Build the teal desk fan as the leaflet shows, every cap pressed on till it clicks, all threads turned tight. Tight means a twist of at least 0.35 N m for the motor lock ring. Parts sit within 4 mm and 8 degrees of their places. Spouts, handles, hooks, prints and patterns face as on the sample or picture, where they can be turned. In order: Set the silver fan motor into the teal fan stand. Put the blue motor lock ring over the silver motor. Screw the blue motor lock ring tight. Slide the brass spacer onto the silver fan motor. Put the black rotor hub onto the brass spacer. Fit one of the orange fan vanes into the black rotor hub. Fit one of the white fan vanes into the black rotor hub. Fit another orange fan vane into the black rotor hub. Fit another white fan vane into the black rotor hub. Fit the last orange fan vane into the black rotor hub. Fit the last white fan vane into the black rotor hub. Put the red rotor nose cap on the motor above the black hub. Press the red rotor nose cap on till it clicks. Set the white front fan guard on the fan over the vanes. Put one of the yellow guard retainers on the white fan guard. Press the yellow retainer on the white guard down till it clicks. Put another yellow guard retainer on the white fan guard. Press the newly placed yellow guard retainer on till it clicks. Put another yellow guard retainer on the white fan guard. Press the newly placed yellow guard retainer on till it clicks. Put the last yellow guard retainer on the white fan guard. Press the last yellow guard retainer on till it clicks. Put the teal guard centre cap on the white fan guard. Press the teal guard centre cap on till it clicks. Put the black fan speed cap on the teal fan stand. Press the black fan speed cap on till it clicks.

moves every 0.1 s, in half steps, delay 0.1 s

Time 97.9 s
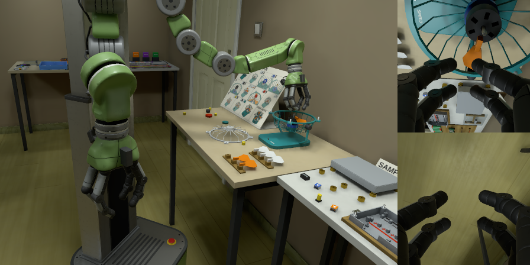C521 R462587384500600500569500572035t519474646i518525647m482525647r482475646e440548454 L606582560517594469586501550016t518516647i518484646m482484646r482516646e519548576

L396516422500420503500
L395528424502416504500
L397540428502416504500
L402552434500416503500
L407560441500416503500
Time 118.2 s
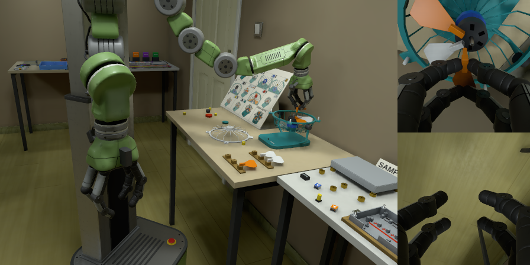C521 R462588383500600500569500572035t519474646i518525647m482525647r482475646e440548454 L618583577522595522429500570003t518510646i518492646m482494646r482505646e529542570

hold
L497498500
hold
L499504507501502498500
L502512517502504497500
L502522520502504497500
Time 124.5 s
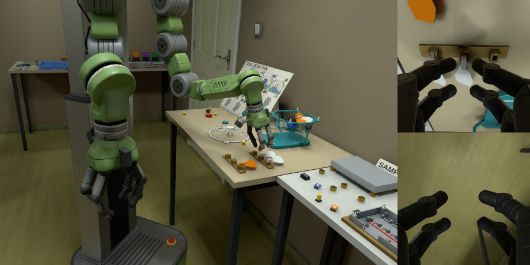C521 R462588383500600500569500572035t519474646i518525647m482525647r482475646e440548454 L566609519529595511464500593017t518516647i518483647m482484647r482516647e489563560

L533528513500498500500t500494498i500508497m500508497r500491497
L532538514t500499500i500503499m500502499r500497499
L521536512t500496499i500506498m500506498r500495498
L509524507t500502502i500497502m500497502r500505502
Lt500502501
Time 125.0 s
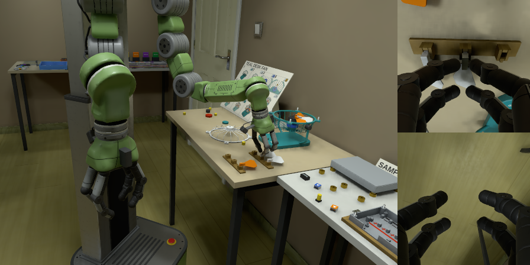C521 R462588383500600500569500572035t519474646i518525647m482525647r482475646e440548454 L572616521529595512463500593008t518513646i518489645m482489645r482510645e492563560

hold
Lt500501500
Lt500497500i500503500m500503500r500497500
L500500503t500495500i500505500m500505500r500494500
L500502503t500495500i500505500m500505500
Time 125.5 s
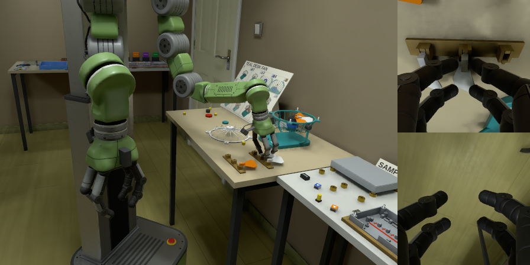C521 R462588383501600500569500572035t519474646i518525647m482525647r482475646e440548454 L572616521529595511463500593011t518514647i518487647m482487647r482514647e492563560

Lt500495500i500505500m500505500r500494500
Lt500499500i500501500m500505500r500494500
Lt500499499i500502499r500497499
Lt500495498i500507497m500505498r500495498
L500494503t500491497i500512495m500509495r500491495
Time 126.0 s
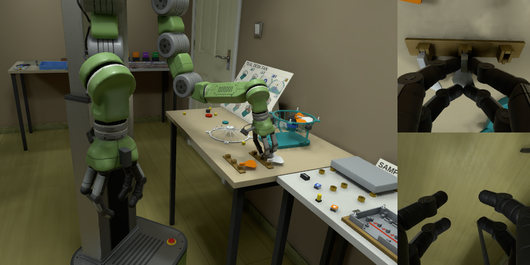C521 R462588383501600500569500572035t519474646i518525647m482525647r482475646e440548454 L572617521529595511463500593005t518511647i518490647m482493647r482507647e492563560

L500486503t500489495i500515493m500512493r500488493
L498468503500496500500
L496448505500488500500i500515493r500488494
L500422520500468500500t500490496i500515494m500511495
L508404542500450500500
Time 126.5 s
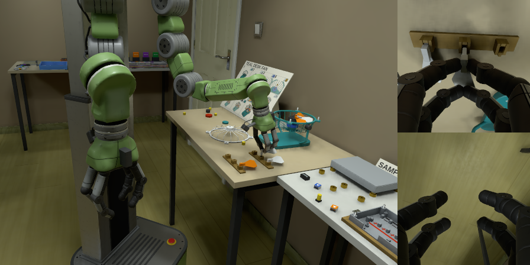C521 R462588383500600500569500572035t519474646i518525647m482525647r482475646e440548454 L572609522528595513457500590003t518509646i518490647m482494645r482506645e493562559

L524402567500440500500
L541412585499436502500
L557426597500436503500
L568438601502436501500
L573450605502438501500
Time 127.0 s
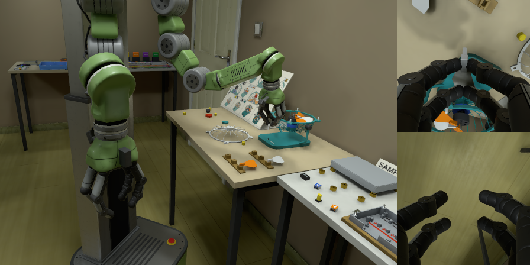C521 R462588383501600500569499572035t519474646i518525647m482525647r482475646e440548454 L581587541517595525417500556003t518509647i518491647m482494645r482506645e508553558

L578460606500440500500
L582470604501440498500
L584480603501442498500
L584492598501446498500
L579504591501450498500
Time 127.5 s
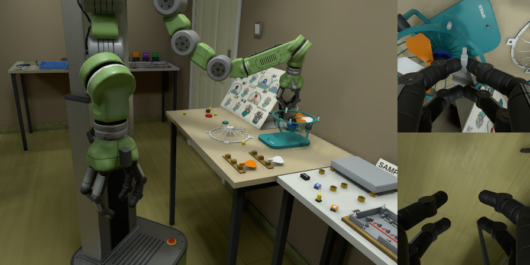C521 R462588383501600500569500572035t519474646i518525647m482525647r482475646e440548454 L602579568501595530400500505003t518509647i518491647m482494645r482506645e531540564

L559518571501462498500
L536524548500474497500
L516518522500486497500
hold
L497500500500500497500
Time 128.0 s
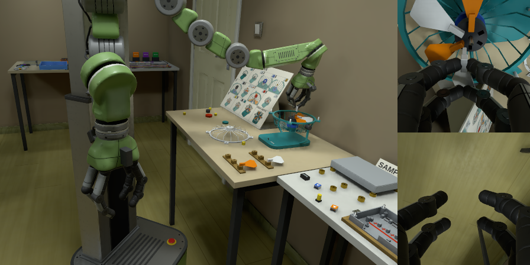C521 R462588384500600500569500572035t519474646i518525647m482525647r482475646e440548454 L613583582493595530402499479003t518509647i518491647m482494645r482506645e541531569

hold
hold
hold
hold
hold
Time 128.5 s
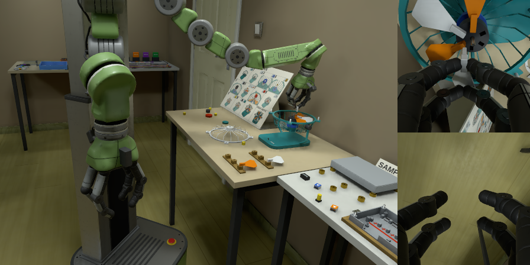C521 R462588383500600500569500572035t519474646i518525647m482525647r482475646e440548454 L613583581494595530402500479003t518509647i518491647m482494645r482506645e540532569

L496498499
hold
hold
hold
L488506509506500502500
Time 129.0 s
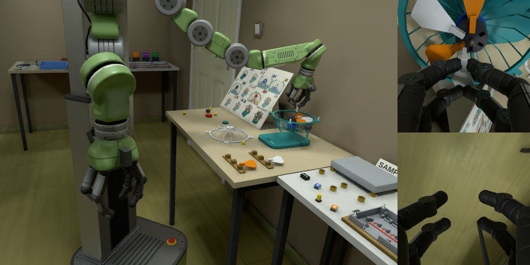C521 R462588383500600500569500572035t519474646i518525647m482525647r482475646e440548454 L613583581494595530402500479003t518509647i518491647m482494645r482506645e540532569

L481516515510500503500
L482526514509500502500
L487528510
L492524507
L495514504
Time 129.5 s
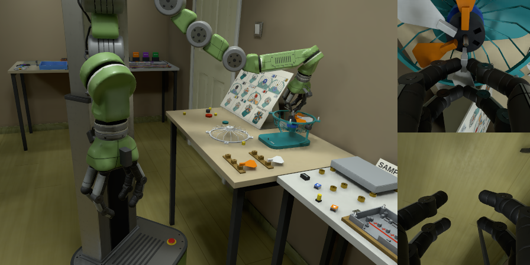C521 R462588383500600500569500572035t519474646i518525647m482525647r482475646e440548454 L610590584493593535402500479003t518509647i518491647m482494645r482506645e537536569

L497506500
L498504499
L498510499
L497514500
L496510502
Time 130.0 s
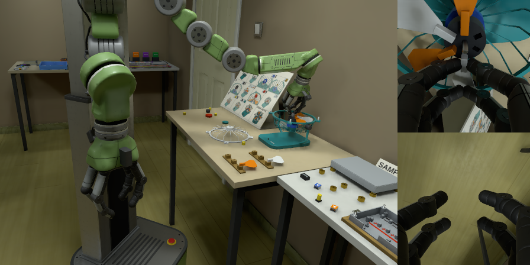C521 R462588383500600500569500572035t519474646i518525647m482525647r482475646e440548454 L609592584493593535402500479003t518509647i518491647m482494645r482506645e537536569

hold
hold
hold
L499504502t500495498i500508497m500506498r500494498
Lt500499500i500500501m500501500r500499500
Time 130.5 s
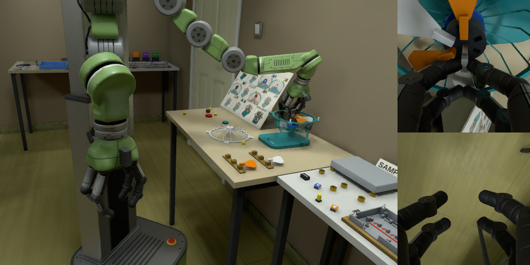C521 R462588383500600500569500572035t519474646i518525647m482525647r482475646e440548454 L610592584493593535402501479003t518510647i518491647m482494646r482506646e537536569

Lt500501500i500499500m500499500r500501500
Lt500501499i500498500m500498499r500501499
Lt500501499i500497500m500498499r500502499
L498500503t500502500i500496501m500497500r500503500
L496488502t500504500i500493501m500495501r500506501
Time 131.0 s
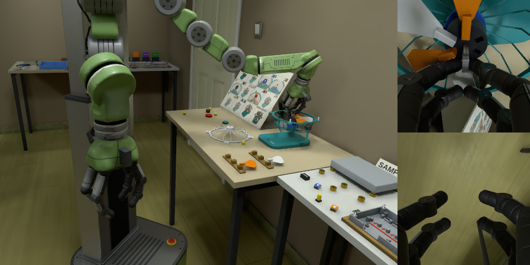C521 R462588383500600500569500572035t519474646i518525647m482525647r482475646e440548454 L610592584493593535402500479007t518513647i518490646m482491645r482508645e537536569

L496476502i500493501m500494501r500506501
L499466502t500501500i500497500
L496468502
L496478502
Lr500501500
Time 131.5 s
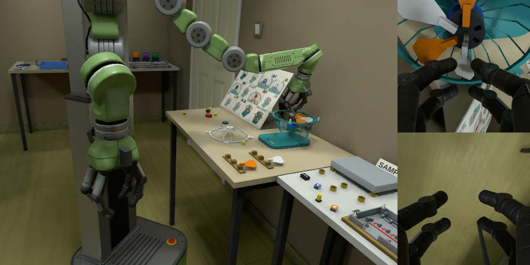C521 R462588383500600500569500572035t519474646i518525647m482525647r482475646e440548454 L609586584493593535402500479015t518515647i518484647m482486646r482514646e537536569

hold
hold
L487486485500508500500t500502499i500499499m500498500r500502500
L470474467500516500500
L446476443500528500500t500501500i500499500
L425490427499536502500
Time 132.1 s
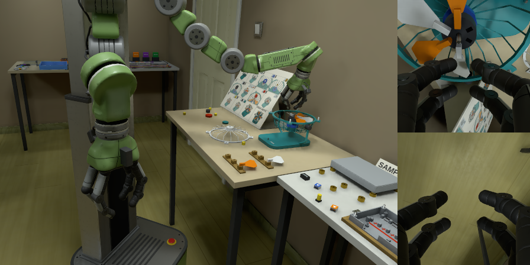C521 R462588383500600500569500572035t519474646i518525647m482525647r482475646e440548454 L606583579496593535401501487017t518516646i518484646m482484646r482516646e531541566

L411504416499542502500
L409512412499544502500
L410520410499544502500
L414524408499544502500
L415528407498544503500
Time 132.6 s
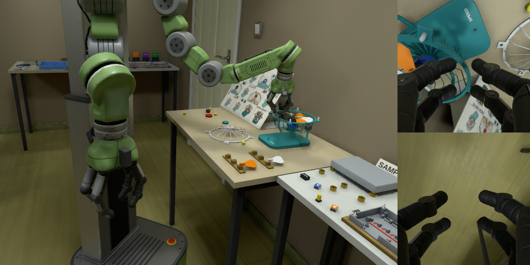C521 R462588383500600500569500572035t519474646i518525647m482525647r482475646e440548454 L585585556509594533403501525017t518516647i518483647m482484646r482516646e509554560

Re501502498 L418530406498544503500e429520490
L421534406499544502500
L422534404499544502500
L424536406498546503500
L428536404498546503500
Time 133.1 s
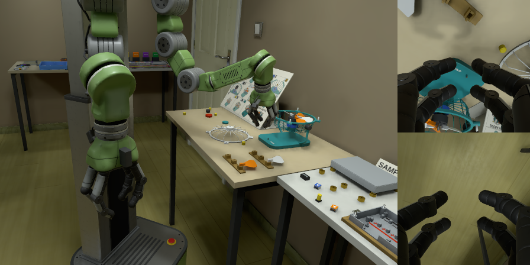C521 R462588383500600500569500572035t519474646i518525647m482525647r482475646e440548454 L565593531520594527420500560017t518516647i518483647m482484646r482516646e492559558

L431540403498544503500
L433540403498544503500
L438540407497544500500
L445540412497540500500
L457536429496532502500
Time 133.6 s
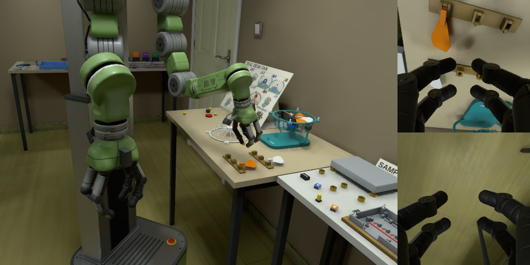C521 R462588383500600500569500572035t519474646i518525647m482525647r482475646e441548454 L548604506528595517450499587017t518516647i518483647m482484646r482516646e485562555

L470526451498524503500
L486514476
L495504494
hold
hold
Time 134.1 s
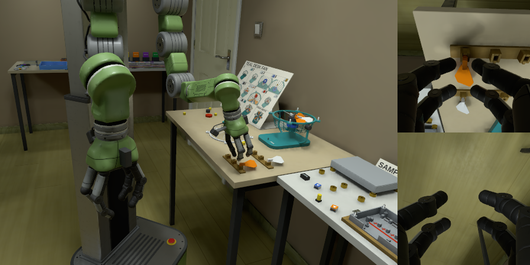C521 R462588383500600500569500572035t519474646i518525647m482525647r482475646e441548454 L543609496528595512462499593017t518516647i518483647m482484646r482516646e484562553

hold
hold
L500498503
L502498504
hold
hold
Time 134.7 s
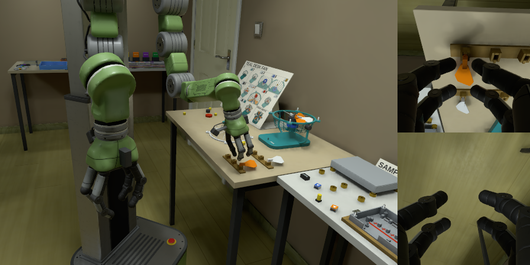C521 R462588383500600500569500572035t519474646i518525647m482525647r482475646e441548454 L543608496528595512462500593017t518516647i518483647m482484646r482516646e485562553

L499500502500502500500
L500502503t500499500i500502500m500501500r500498500e501514498
L514514511t500496498i500505498m500505498r500495498
L528526516500498500500t500499500i500502500m500501500r500499500
L529534515
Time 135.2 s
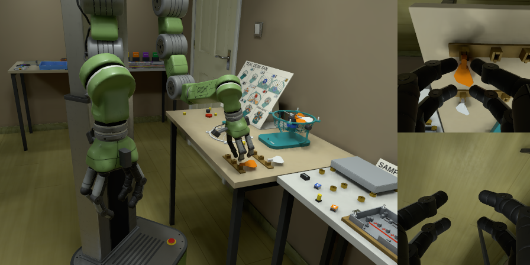C521 R462588383500600500569500572035t519474646i518525647m482525647r482475646e441549454 L546611498528595512463499593011t518514646i518486646m482486646r482514645e485564553

L521538512m500499501
L509524507
hold
hold
hold
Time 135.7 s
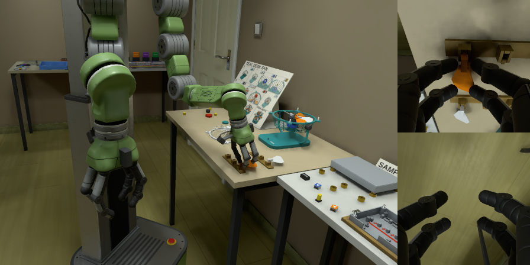C521 R462588383500600500569500572035t519474646i518525647m482525647r482475646e441549454 L549617499528595512462499593014t518515647i518485647m482485646r482515646e486565554

L500500503t500497500i500503500m500502500r500498500
Lt500494500i500505500m500505500r500496500
Li500505500
L499500502t500494500i500505500m500505500r500496500
Lt500499500i500501500m500505500r500496500
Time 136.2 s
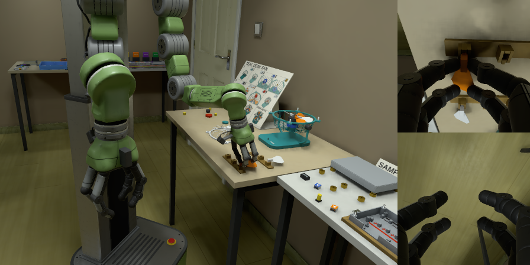C521 R462588383500600500569500572035t519474646i518525647m482525647r482475646e441549454 L549617499528595512462499593005t518510647i518489647m482490647r482511646e486565554

L499498502m500505500r500496500
L499494502t500500499i500500499m500505500r500496500
L500486503r500495500
L499474502498504499500t500496498i500505498m500503498r500498499
L498464503498510499500t500492497i500510496m500507496r500493496
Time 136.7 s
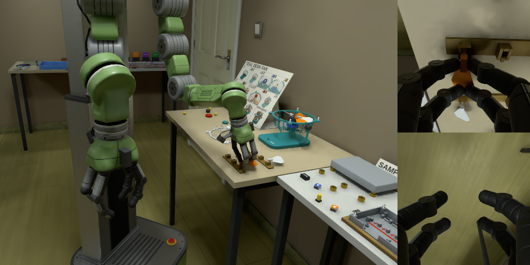C521 R462588383500600500569500572035t519474646i518525647m482525647r482475646e441549454 L549614499529595511463500593006t518510647i518488647m482494647r482507647e486564554

L495456504500530500500t500489496i500515494m500512493r500489494
L495450504500550500500i500515494m500513494r500488494
L495442504500566500500m500512494
L498438503500574500500
L502436504501576498500
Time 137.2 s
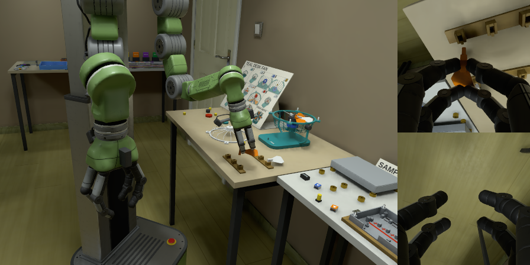C521 R462588383501600500569499572035t519474646i518525647m482525647r482475646e441549454 L548601499531595497508500600003t518509647i518490647m482495646r482507646e484565559

L502436504501576498500
L502436504500576500500
L502436504502578501500
L502436507502578501500
L504438505500574500500
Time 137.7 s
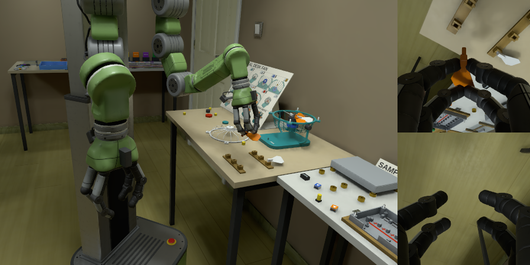C521 R462588383500600500569499572035t519474646i518525647m482525647r482475646e441549453 L548584499522595478570500572003t518509647i518490647m482495646r482507646e486562560

L504450505500560500500
L502464504500544500500
L500480503500524500500
L499492502500510500500
hold
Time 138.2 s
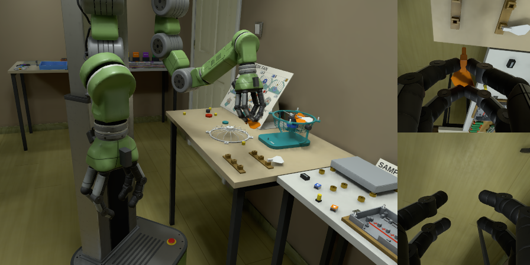C521 R462588383500600500569500572035t519474646i518525647m482525647r482475646e441549454 L549576499514595472590500544003t518509647i518490647m482495646r482507646e490558559

hold
hold
B501508500
B503522501
B505537501
B507549501
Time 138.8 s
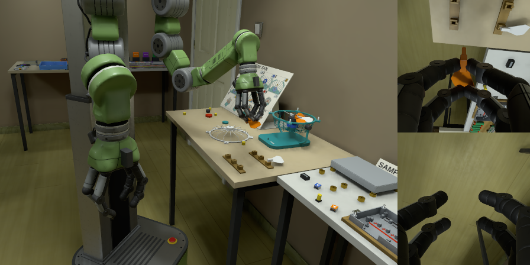C521 R464589387501600501569499572035t519474646i518525647m482525647r482475646e445549461 L551576502514595473590499545003t518509647i518490647m482495646r482507646e494558566

B508557501
B508559501
B508555500
B507547500
B505535500
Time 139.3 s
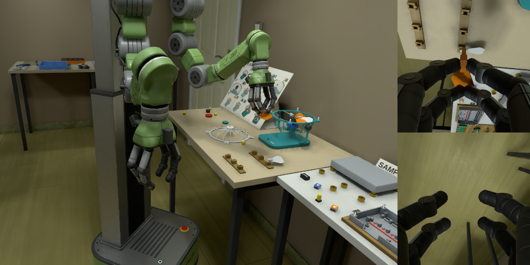C521 R481587414500600500569500573035t519474646i518525647m482525647r482475646e460549485 L567576530513595472589501545003t518509647i518490647m482495646r482507646e509558590

B503520501
hold
hold
L496498495501500498500
hold
